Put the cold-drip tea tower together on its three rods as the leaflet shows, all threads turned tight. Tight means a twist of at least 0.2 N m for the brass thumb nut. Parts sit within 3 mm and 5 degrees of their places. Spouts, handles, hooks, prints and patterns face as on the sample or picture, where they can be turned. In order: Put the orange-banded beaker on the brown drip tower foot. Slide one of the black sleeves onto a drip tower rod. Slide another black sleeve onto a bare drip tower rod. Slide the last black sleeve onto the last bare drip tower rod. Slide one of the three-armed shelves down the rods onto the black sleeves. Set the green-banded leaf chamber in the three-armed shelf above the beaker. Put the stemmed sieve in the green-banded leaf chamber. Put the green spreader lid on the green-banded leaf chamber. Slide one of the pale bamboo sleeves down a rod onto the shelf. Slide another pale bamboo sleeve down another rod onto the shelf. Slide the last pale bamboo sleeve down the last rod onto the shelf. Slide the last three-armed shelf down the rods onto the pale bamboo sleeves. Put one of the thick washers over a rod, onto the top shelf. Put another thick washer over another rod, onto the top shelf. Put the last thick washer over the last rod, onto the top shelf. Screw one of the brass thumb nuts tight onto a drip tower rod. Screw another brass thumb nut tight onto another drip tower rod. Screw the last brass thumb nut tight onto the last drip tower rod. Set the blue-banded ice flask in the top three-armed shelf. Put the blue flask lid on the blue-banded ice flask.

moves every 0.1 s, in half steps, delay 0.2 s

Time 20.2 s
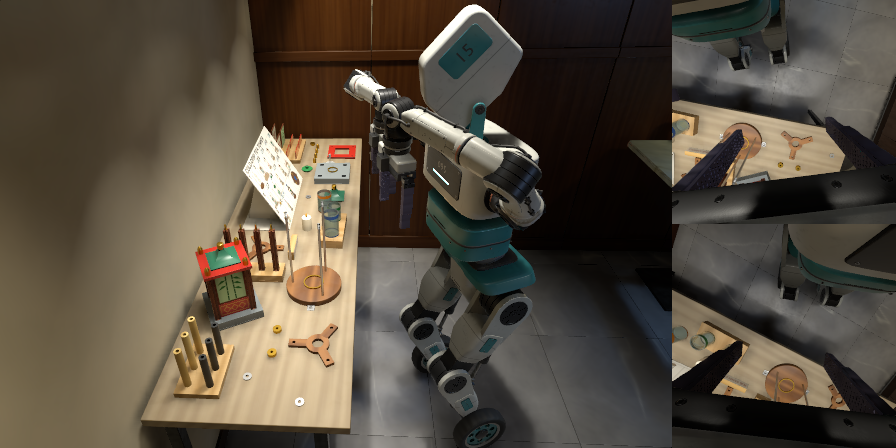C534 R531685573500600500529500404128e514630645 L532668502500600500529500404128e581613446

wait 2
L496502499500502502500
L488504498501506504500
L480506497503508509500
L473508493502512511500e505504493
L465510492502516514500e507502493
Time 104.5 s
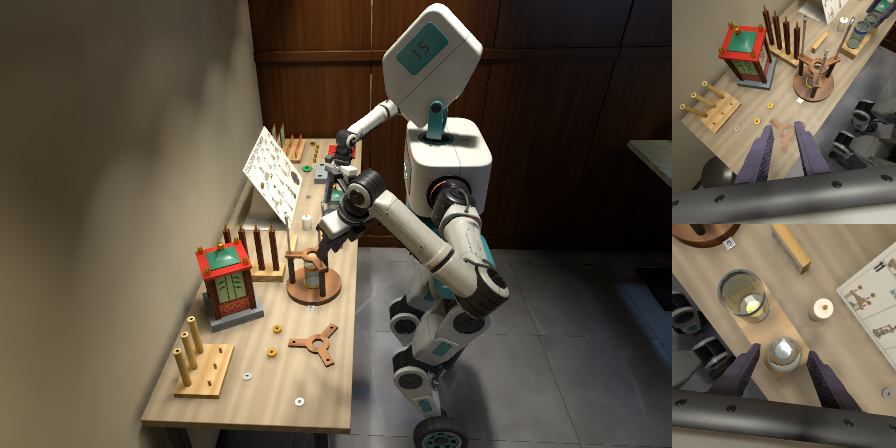C534 R489746632481597483433500575073e556662692 L488677473466587537575500567034e566661418

Re498500500
R500500500
R500500500500500500464
hold
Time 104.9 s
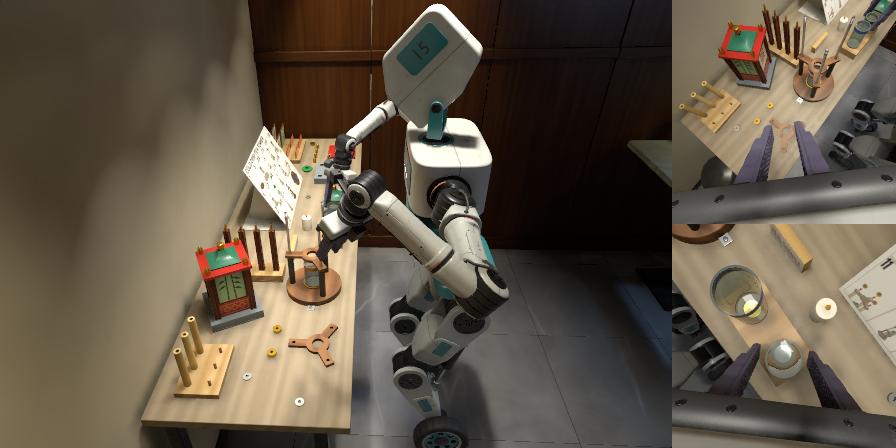C534 R489748632481597483433500575073e555662692 L488677473467587537575500567034e566661418

hold
hold
hold
hold
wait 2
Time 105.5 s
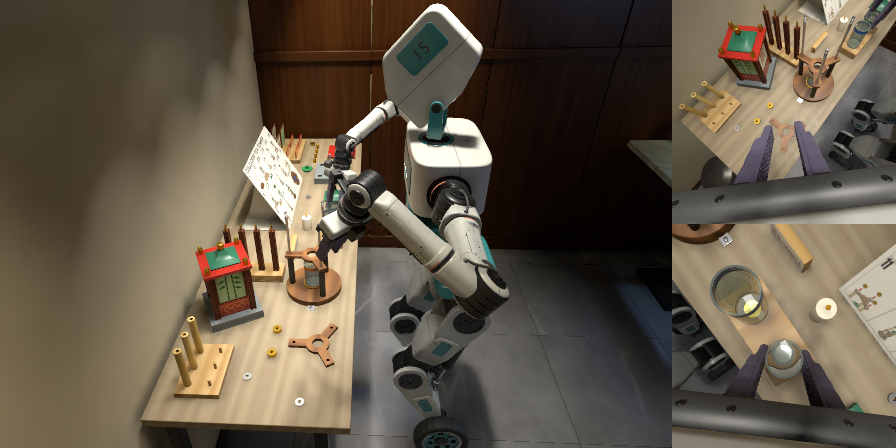C534 R489748632481597483433500575051e555662692 L488677473467587537575500567034e566661418

R500482500
R500466500
R500456500
R500454498
R500450498
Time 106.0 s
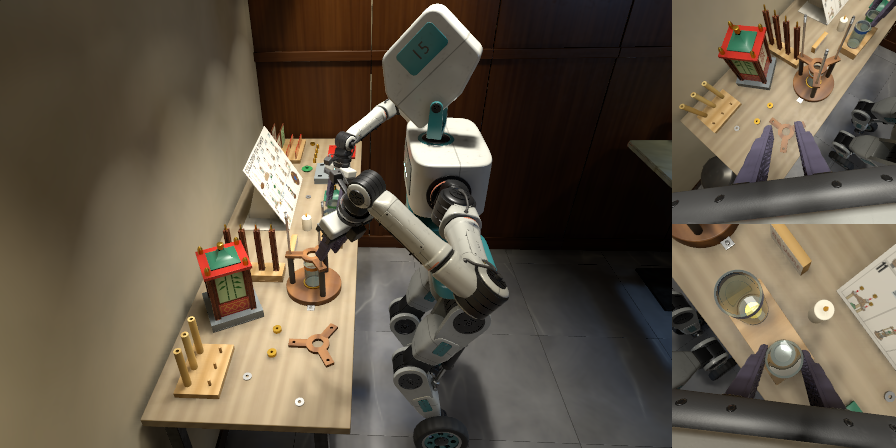C534 R489744632481597483433500575051e557662692 L488677473467587537575500567034e566661418

R501446496
R502428488
R500408478
R501402462e473464491
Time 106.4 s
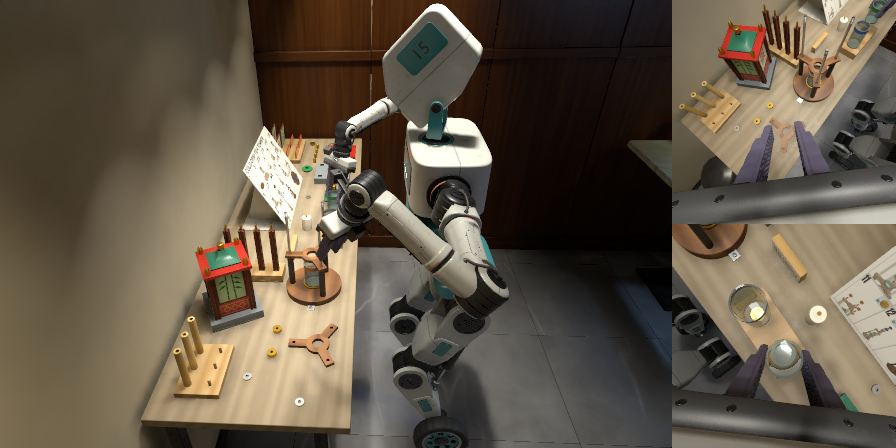C534 R489732631481597483433500575051e558660692 L488677473467587537575500567034e566661418

R503408448
R505416434
R505426424
R505436416
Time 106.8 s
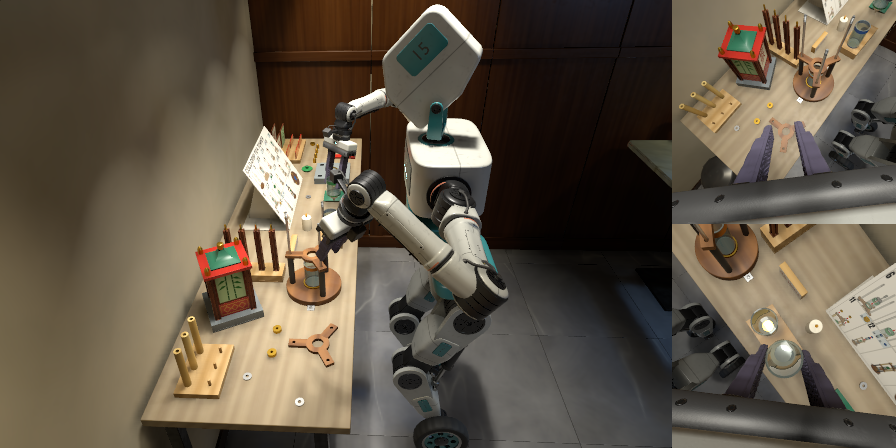C534 R489711622481597483433500575051e550651689 L488677473467587537575500567034e565661418

R506442410
R506446406
R506446406e440438439
R506446406e447436434
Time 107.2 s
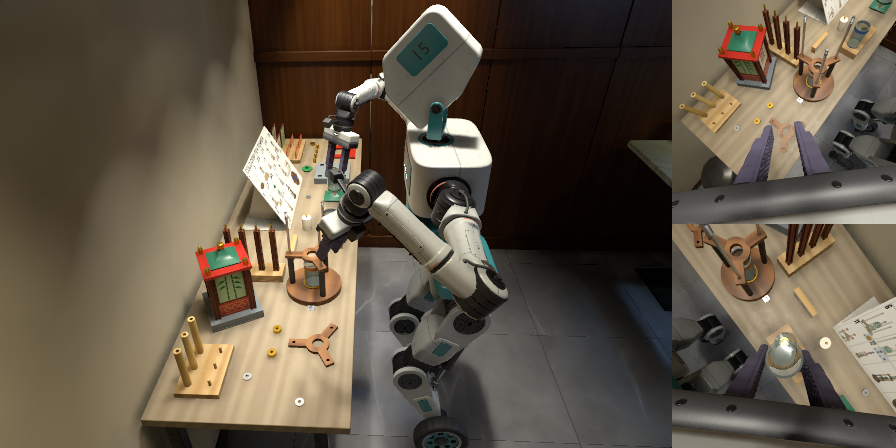C534 R491697603481597483434500575051e534640680 L488677473467587537575500567034e565661418

R506446408e453442431
R506446408
R506446408
R506444408
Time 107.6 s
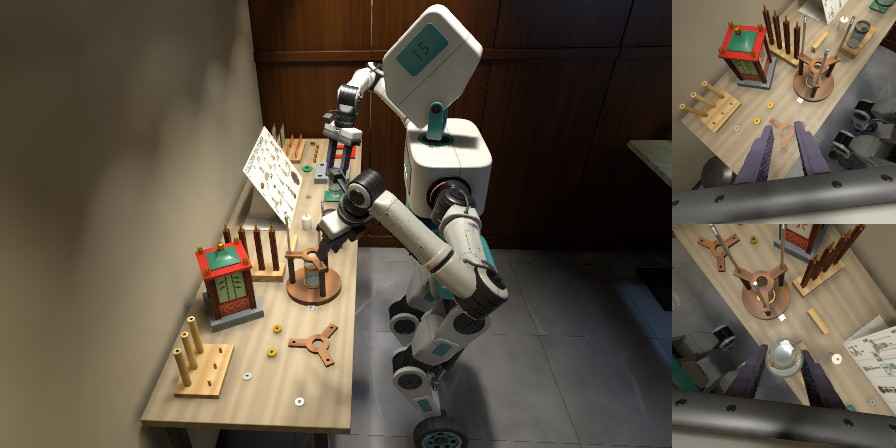C534 R492685583481597483434500575051e523626664 L488677473467587537575500567034e565661418

R506446410
R506454420
R505464434
R501474458e499478459
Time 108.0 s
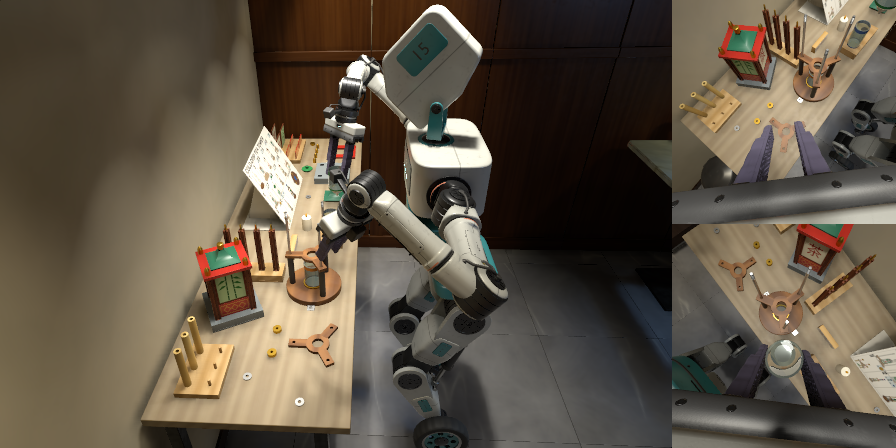C534 R494674563481597483433500575051e518617646 L488677473467587537575500567034e565661418

R500484476
hold
R500498498
hold
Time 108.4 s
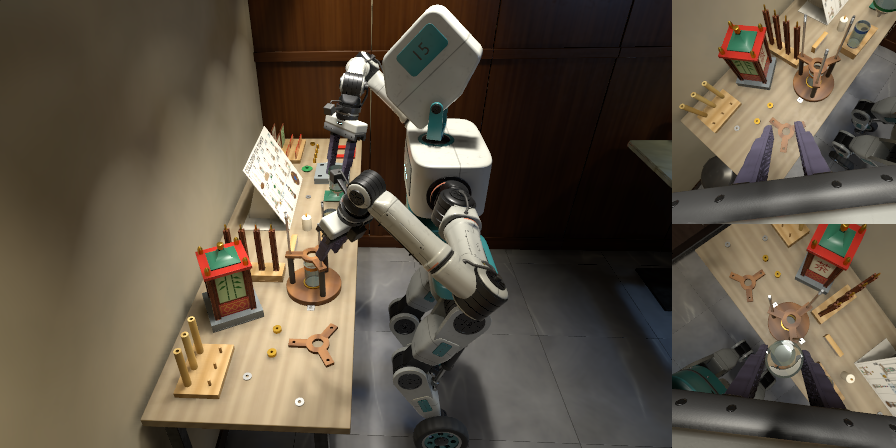C534 R494669554481597483433500575051e517614639 L488677473467587537575500567034e565661418

hold
B504500500
B517500499
B533500498
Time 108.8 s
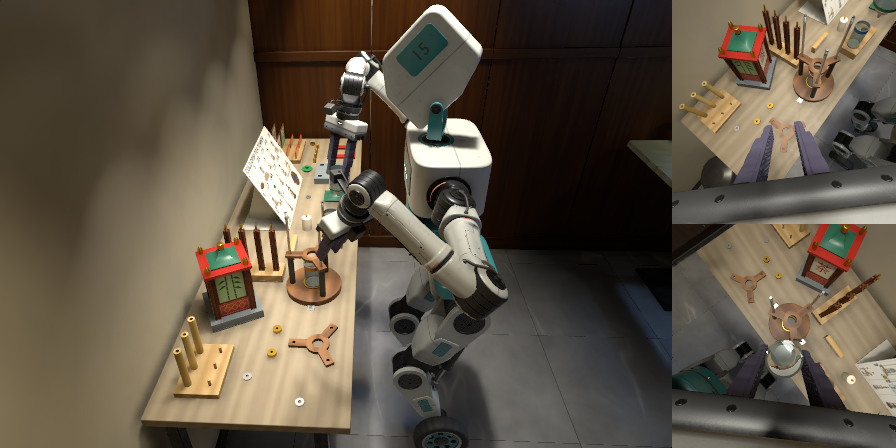C534 R494669554481597483433500575051e517614640 L488677473466587537575500567034e565661418

B544500497
B545500497
B538500497
L504498499 B523500498
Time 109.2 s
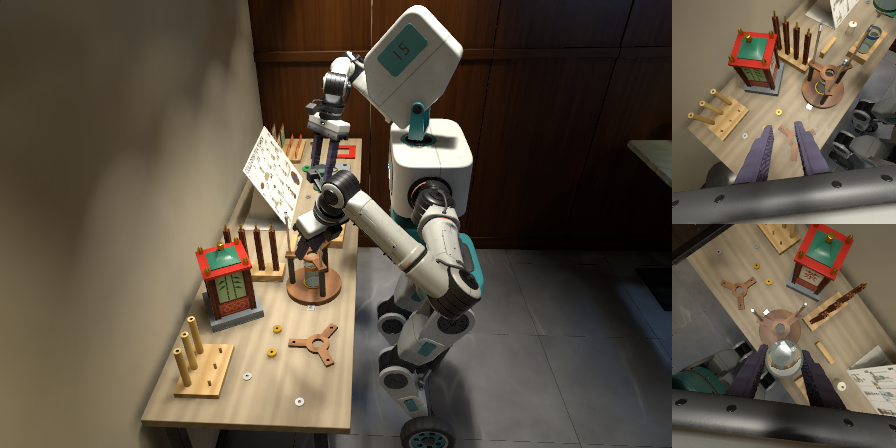C534 R477669556481597483434500575051e501614641 L470677475467587537575500566034e547661419

hold
hold
hold
hold
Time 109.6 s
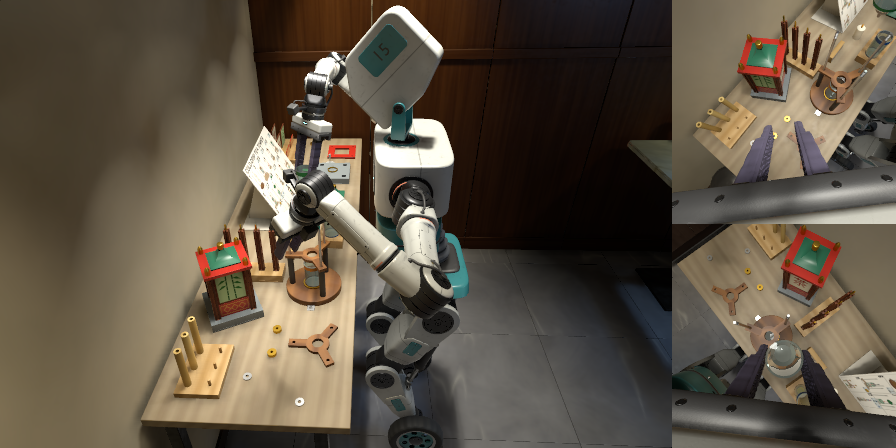C534 R471669556481597483434500575051e495614641 L464677475467587537575500566034e540661420

hold
hold
hold
R501506482
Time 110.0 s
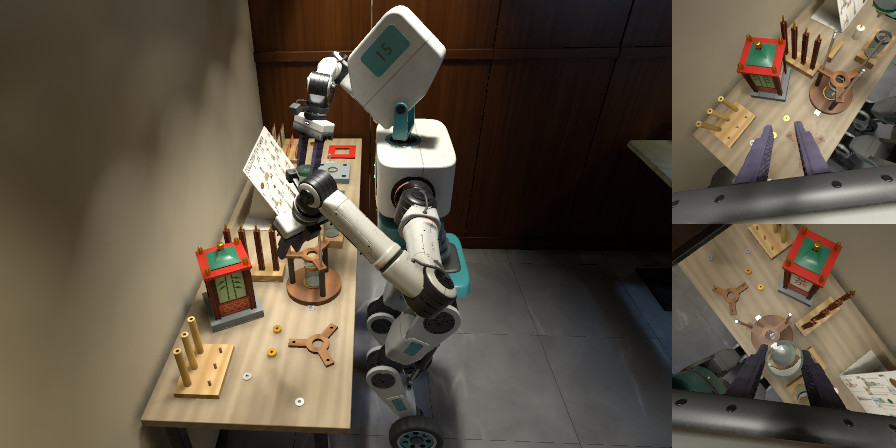C534 R471669556481597483434500575051e495614641 L465677475467587537575500566034e541661419

R500516464
R502540452
R503566448
R501588460
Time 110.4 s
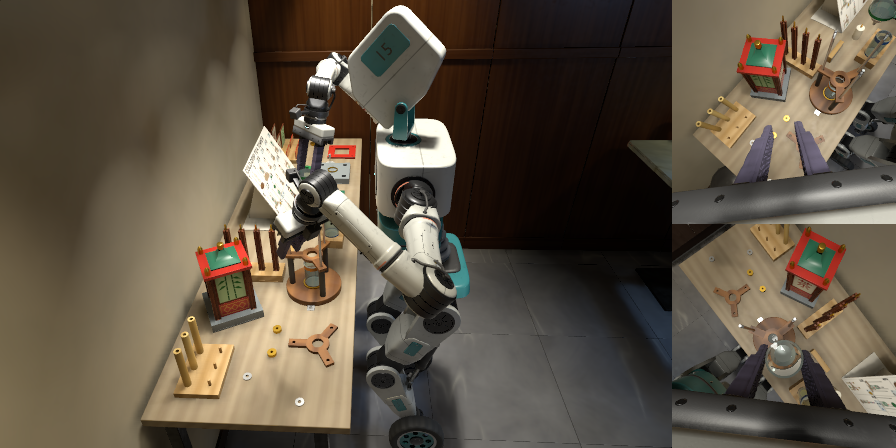C534 R472673550481597483434500575051e493614635 L465677475467587537575500566034e541661419

R501598474
R502602486498498500500
R503600492
R501590496e482526487
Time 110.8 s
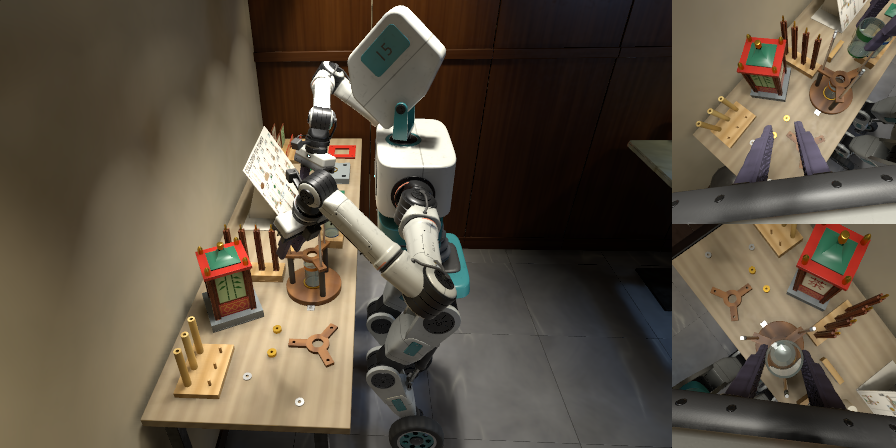C534 R472694543481597483434500575051e487620629 L464677475467587537575500566034e541661419

R500578500
R500564500
R502552500
R500532500
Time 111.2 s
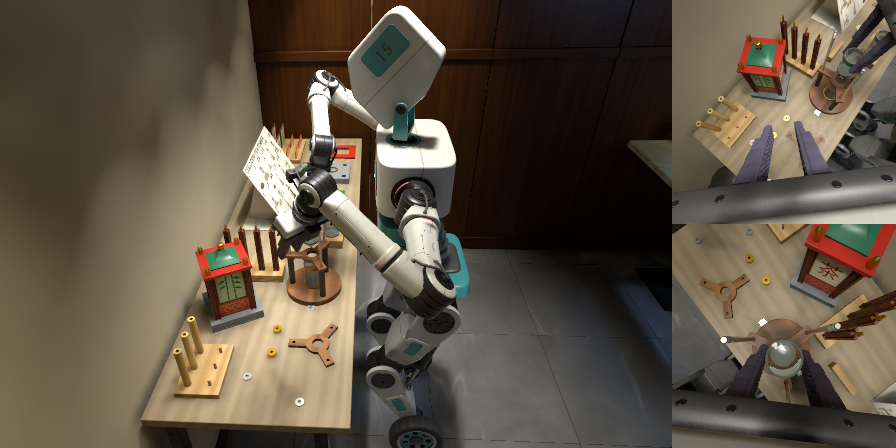C534 R472712542481597483434500575051e483626626 L465677475467587537575500566034e541661420

R500514502
hold
R500500500
hold
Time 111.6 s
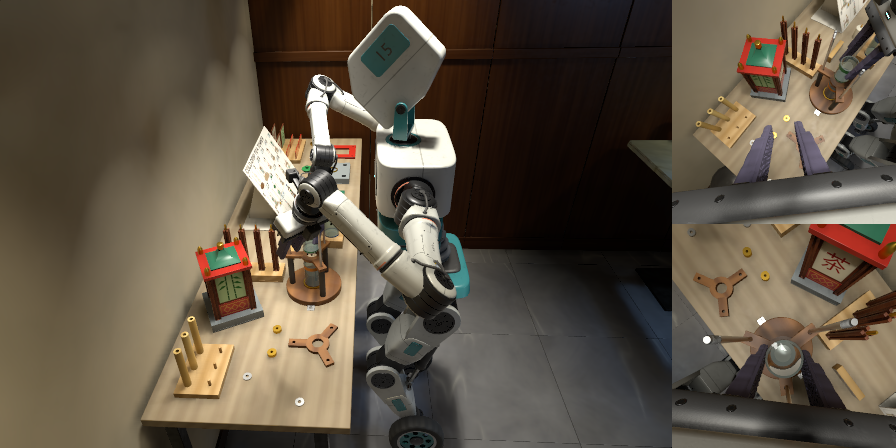C534 R472717543481597483434500575051e482628626 L464677475467587537575500566034e541661420

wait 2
R502502500
R502506500
R502510500
R500510500
R500510500
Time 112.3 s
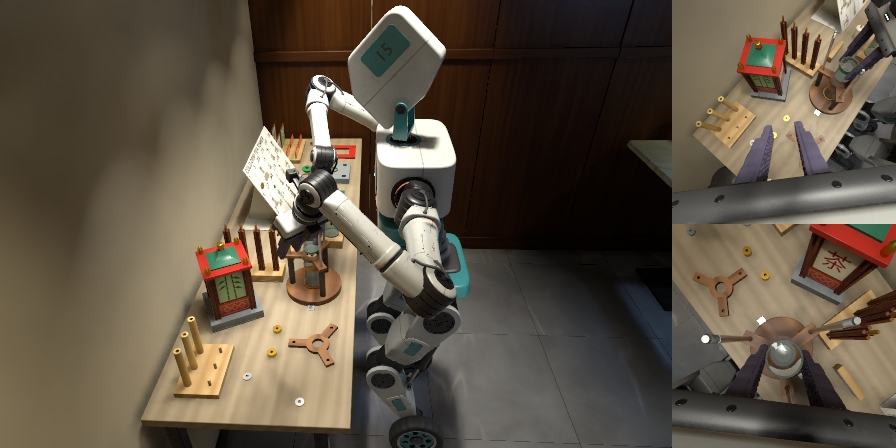C534 R472718543481597483434500575051e482628625 L464677475467587537575500566034e541661420

R500510500
R500510500
R500510500
R500510500
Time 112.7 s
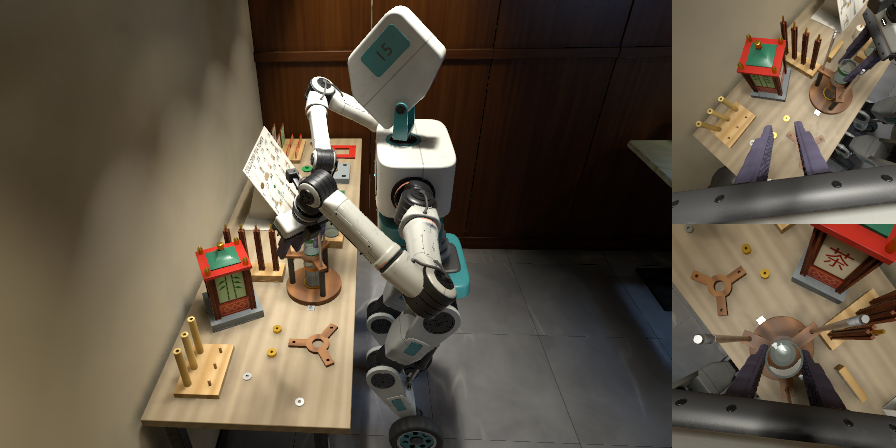C534 R472720543481597483434500575051e481630625 L464677475467587537575500566034e541661420

R500508502
R500504502
R500504500
hold
hold
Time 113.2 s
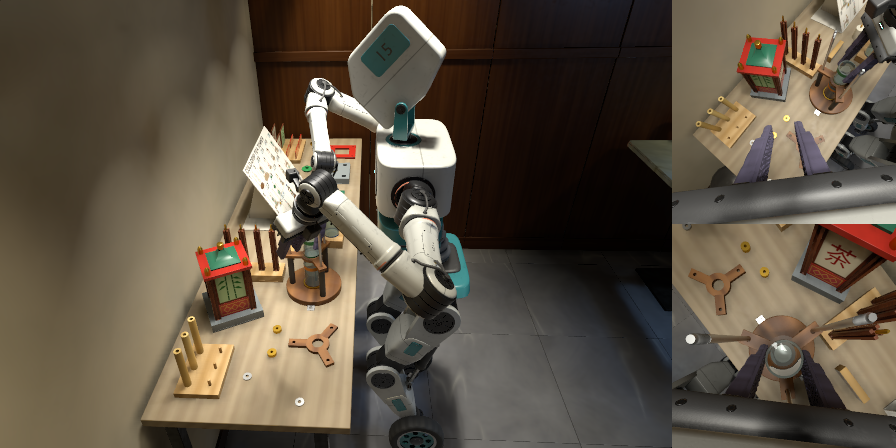C534 R472722543481597483434500575051e481630624 L465677475467587537575500566034e541661419

R500500500
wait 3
R500500500500500500510 L492500499498504498496
R500498500 L484502497496510497500
R504486503 L471502493493518495500
R507470507 L459502489489524492500
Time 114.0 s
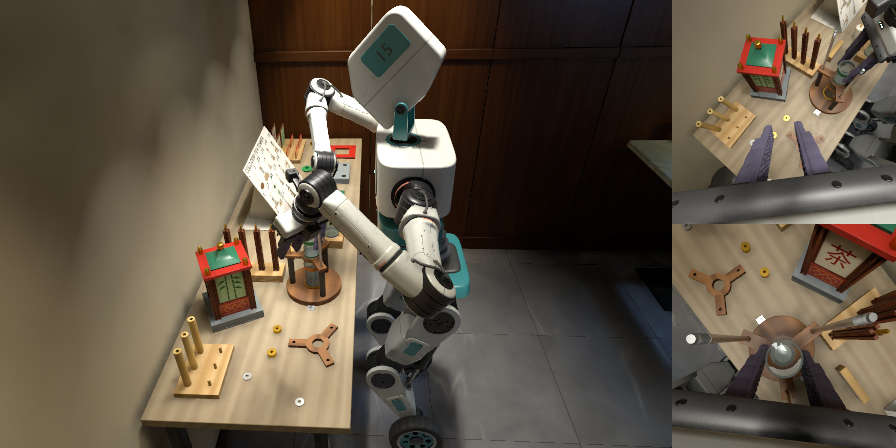C534 R472722543481597483434500575052e481630624 L463677475469587538577500564034e538661420

R510452510 L451504489487528492500
R512438512500500502500 L449504489487530494500
R515422517497500504500 L449504489485530495500
R518410525497500504500 L449502487485530495500
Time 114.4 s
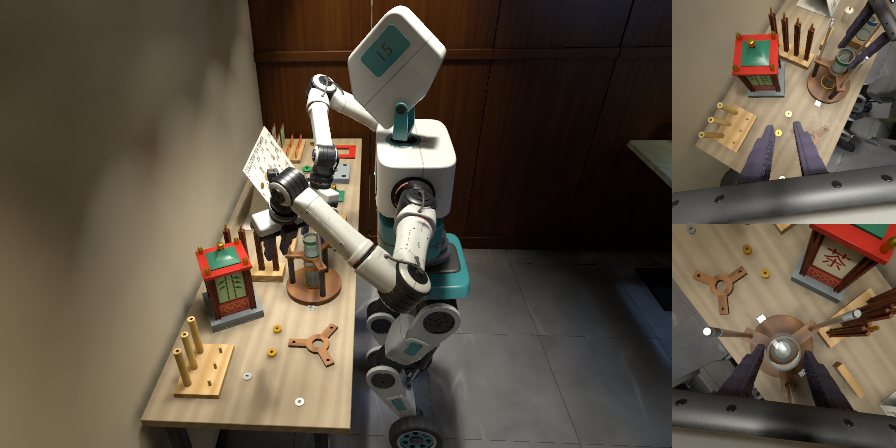C534 R474714544480597482434500575061e484625628 L454678473481591536588500548030e522657423

R517406540497500506500 L447502487485530495500
R513410551495500505500 L447502487484530497500
R511420565495500505500e550482586 L447502489484530497500e443472537
R507432578495500505500e555496595 L447502489484528499500e451464538
